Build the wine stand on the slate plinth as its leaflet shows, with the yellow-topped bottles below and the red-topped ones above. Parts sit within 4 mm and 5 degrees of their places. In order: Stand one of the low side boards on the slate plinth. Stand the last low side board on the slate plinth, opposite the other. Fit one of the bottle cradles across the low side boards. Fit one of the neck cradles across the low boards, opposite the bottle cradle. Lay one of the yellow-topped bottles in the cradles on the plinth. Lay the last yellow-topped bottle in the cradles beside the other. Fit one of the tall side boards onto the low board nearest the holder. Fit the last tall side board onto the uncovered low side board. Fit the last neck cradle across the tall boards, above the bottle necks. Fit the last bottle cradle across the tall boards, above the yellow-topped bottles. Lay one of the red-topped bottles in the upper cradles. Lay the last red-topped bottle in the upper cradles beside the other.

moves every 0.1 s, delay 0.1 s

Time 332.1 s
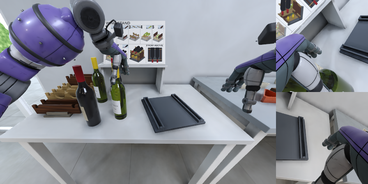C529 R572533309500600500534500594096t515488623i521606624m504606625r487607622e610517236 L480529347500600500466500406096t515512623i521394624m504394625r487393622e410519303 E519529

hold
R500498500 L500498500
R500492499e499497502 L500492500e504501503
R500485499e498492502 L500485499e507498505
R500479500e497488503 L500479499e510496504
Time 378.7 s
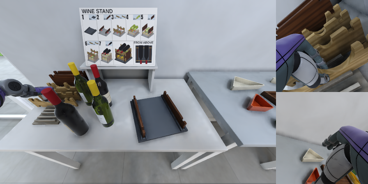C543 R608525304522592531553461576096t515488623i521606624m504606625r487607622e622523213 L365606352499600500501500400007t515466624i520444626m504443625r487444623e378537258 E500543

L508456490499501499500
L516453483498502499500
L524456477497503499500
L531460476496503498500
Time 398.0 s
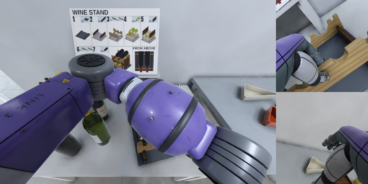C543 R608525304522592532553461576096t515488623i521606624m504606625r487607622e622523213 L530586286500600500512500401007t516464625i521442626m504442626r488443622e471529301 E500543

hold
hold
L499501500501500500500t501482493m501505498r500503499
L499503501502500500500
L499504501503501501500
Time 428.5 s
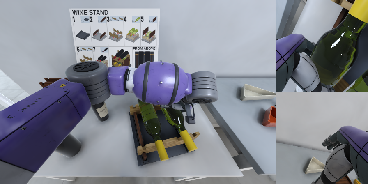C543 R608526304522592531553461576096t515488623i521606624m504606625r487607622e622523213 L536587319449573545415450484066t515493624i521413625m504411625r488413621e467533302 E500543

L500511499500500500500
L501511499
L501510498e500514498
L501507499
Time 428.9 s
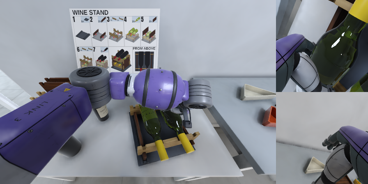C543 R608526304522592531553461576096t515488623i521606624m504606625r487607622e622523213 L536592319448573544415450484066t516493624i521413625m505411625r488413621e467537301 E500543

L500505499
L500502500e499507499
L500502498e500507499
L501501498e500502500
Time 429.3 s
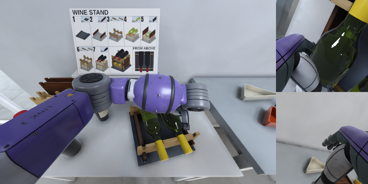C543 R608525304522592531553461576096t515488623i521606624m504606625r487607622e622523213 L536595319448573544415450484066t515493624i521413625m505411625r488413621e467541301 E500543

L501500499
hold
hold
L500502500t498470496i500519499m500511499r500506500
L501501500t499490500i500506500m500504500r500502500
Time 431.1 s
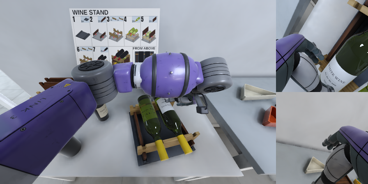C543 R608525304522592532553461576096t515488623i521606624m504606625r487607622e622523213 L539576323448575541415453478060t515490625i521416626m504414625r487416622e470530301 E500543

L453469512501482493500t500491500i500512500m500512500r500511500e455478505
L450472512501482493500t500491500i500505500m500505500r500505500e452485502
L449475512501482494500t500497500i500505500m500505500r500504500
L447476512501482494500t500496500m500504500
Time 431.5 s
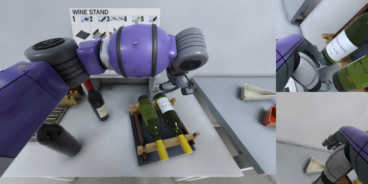C543 R608525304522592532553461576096t515488623i521606624m504606625r487607622e622523213 L520564328447580529419462456034t515478625i521430626m504428626r487430622e451520304 E500543

L446479511501483494500t501497499i500503499m500502499
L447479511501484494500t501489498i500506499m500504499
L446480511501484494500t500499500i500499500m500501500
L446480511501483495500i500498501
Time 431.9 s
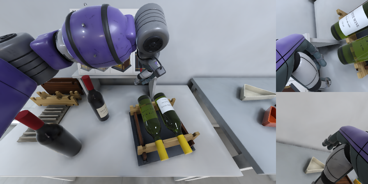C543 R608526304522592532553461576096t515488623i521606624m504606625r487607622e622523213 L498555332449584518429470437024t515472624i521434625m504432625r487432622e431518302 E500543

L446481511501483495500e460495484
L445480512501483494500e460494481
L445481512502483493500t500501500e461497479
L445482512502483493500e466498479
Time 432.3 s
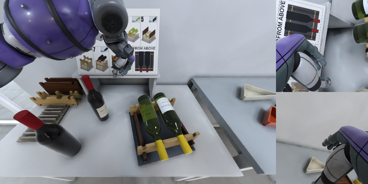C543 R608525304522592532553461576096t515488623i521606624m504606625r487607622e622523213 L475547337454589507443477421026t515473624i521432626m504433625r487432622e414517295 E500543

L444486511502482494500e468500478
L443489511502482494500e470501477
L442494511503482493500e469504474
L441501510503482493500
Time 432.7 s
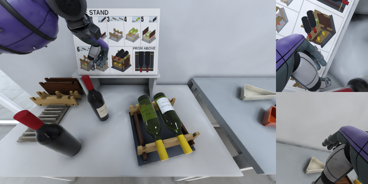C543 R608525304522592532553461576096t515488623i521606624m504606625r487607622e622523213 L453541341462593499463484408026t515474624i521432626m504433625r487432622e400517286 E500543

L443506509503482493500
L444513509503482493500
L445518508504483493500
L447523508504483493500
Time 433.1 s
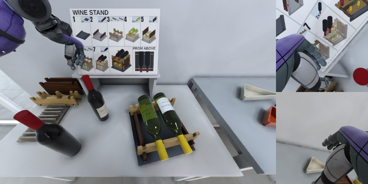C543 R608525304522592532553461576096t515488623i521606624m504606625r487607622e622523213 L429543346474596494487491401026t515474624i521432626m504433625r487432622e388521276 E500543

L450525507504482493500
L453527508504482492500
L456528509504482492500
L456530510505482493500
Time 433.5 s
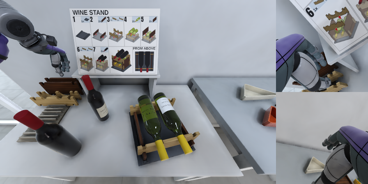C543 R608525304522592532553461576096t515488623i521606624m504606625r487607622e622523213 L409553349486599495511496401026t515474624i521432626m504433625r487432622e381526266 E500543

L456532510504483493500
L455534511504485494500
L457534511503488495500
L466527509502493498500
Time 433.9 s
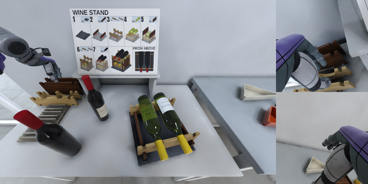C543 R608525304522592532553461576096t515488623i521606624m504606625r487607622e622523213 L391566354498600498535499406026t515474624i521432626m504433625r487432622e378531261 E500543

L477519507
L489510504501499500500
hold
hold
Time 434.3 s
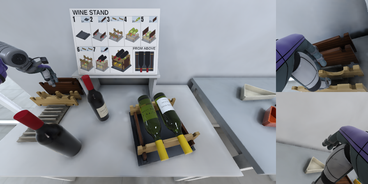C543 R608525304522592532553461576096t515488623i521606624m504606625r487607622e622523213 L381575357500600499541499409026t515474624i521432626m504433625r487432622e379533260 E500543

L500499500
hold
B499502499
B498505496
B496509493
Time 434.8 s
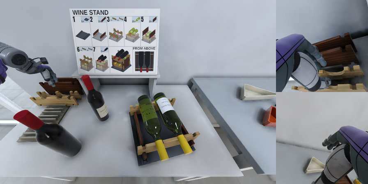C543 R608525304522592532553461576096t515488623i521606624m504606625r487607622e622523213 L380575357500600500541500409026t515474624i521432626m504433625r487432622e378533260 E500543

B495514490
B494518488
B493521485
B492524483
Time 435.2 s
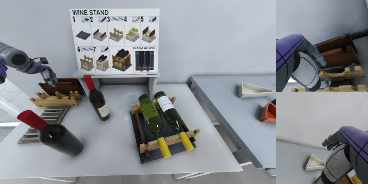C543 R608525304522592532553461576096t515488623i521606624m504606625r487607622e622523213 L380575357500600500541500409026t515474624i521432626m504433625r487432622e378533260 E500543

B491527481
B490530479
B489533476
B488535475
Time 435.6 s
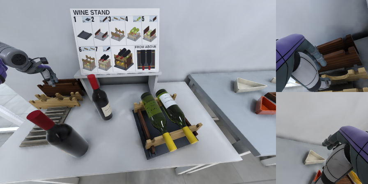C543 R608526304522592532553462576096t515488623i521606624m504606625r487607622e622523213 L380575357500600500541500409026t515474624i521432626m504433625r487432622e378533260 E500543

B487537474
B487539473
B487540472
B487541471
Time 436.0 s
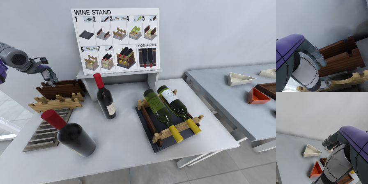C543 R608525304522592532553461576096t515488623i521606624m504606625r487607622e622523213 L380575357500600500541500409026t515474624i521432626m504433625r487432622e378533260 E500543

B487541471
B486541471
B486540472
B486540472
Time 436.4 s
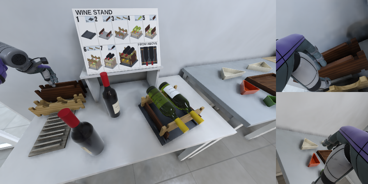C543 R608525304522592532553461576096t515488623i521606624m504606625r487607622e622523213 L380575357500600500541500409026t515474624i521432626m504433625r487432622e379533260 E500543

B487539472
B488536474
B489535475
B490532477
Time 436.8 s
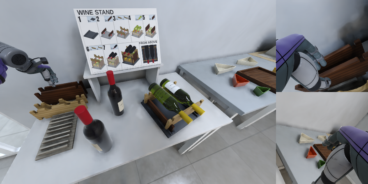C543 R608525304522592532553461576096t515488623i521606624m504606625r487607622e623523213 L380575357500600500541500409026t515474624i521432626m504433625r487432622e379533260 E500543

B490530479
B491526482
B492524483
B493520485
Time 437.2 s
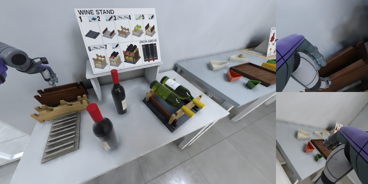C543 R608525304522592532553461576096t515488623i521606624m504606625r487607622e621523212 L380575357500600500541500409026t515474624i521432626m504433625r487432622e378533261 E500543

B494516488
B495512492
B497508495
B499505497
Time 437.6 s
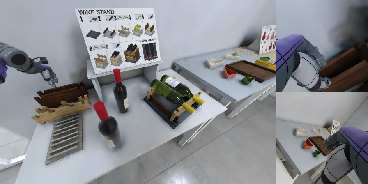C543 R608525304522592532553461576096t515488623i521606624m504606625r487607622e623523213 L380575357500600500541500409026t515474624i521432626m504433625r487432622e379533260 E500543

hold
hold
hold
hold
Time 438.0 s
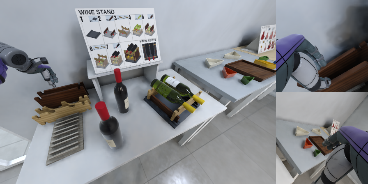C543 R608525304522592532553461576096t515488623i521606624m504606625r487607622e622523213 L380575357500600500541500409026t515474624i521432626m504433625r487432622e379533260 E500543

hold
hold
hold
L500499500
L499493499
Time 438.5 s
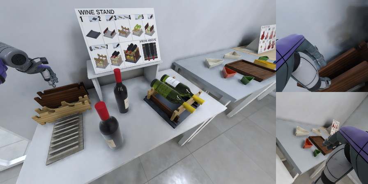C543 R608525304522592532553461576096t515488623i521606624m504606625r487607622e622523213 L380575357500600500541500409026t515474624i521432626m504433625r487432622e378533260 E500543

L498489499
L498502499
L499519500
L499528500
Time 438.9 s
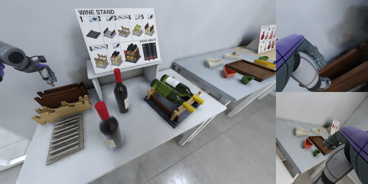C543 R608525304522592532553461576096t515488623i521606624m504606625r487607622e622523213 L380575357500600500541500409026t515474624i521432626m504433625r487432622e378533260 E500543

L500526500
L500517499
hold
hold
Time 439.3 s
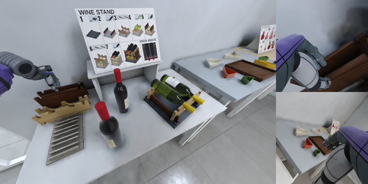C543 R608525304522592532553461576096t515488623i521606624m504606625r487607622e622523213 L380583356500600500541500409026t515474624i521432626m504433625r487432622e378536259 E500543

hold
hold
hold
L500500501
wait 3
L500507499501500500500
L500515498t500497500i500505500m500503500r500503500
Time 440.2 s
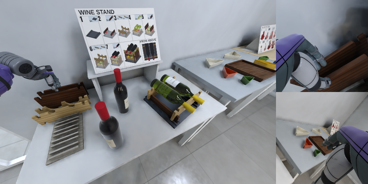C543 R608525304522592532553461576096t515488623i521606624m504606625r487607622e622523213 L380583357500600500541500409026t515474624i521432626m504433625r487432622e378536260 E500543

L500520498t500495500i500507500m500505500r500505500
L500519500i500507499m500505500r500505500
L500519500500500501500t500496500i500507499m500505500r500505500
L500517500t500496500i500506500m500505500r500505500
